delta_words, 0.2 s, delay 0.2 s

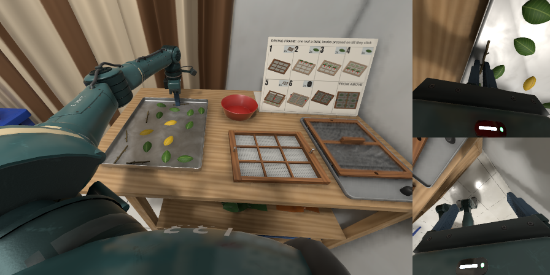R 511 280 58, 0 100 0, 85 0 -53, 110. L -135 393 645, 0 100 0, 11 0 -99, 9. Base. Head 32 44. Camera 409, 0 70 72, 100 0 0

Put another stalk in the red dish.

L right 39 up 54 near 8 tipaway 1 cw 2 tipright 1 close 9 B500500500 E499500
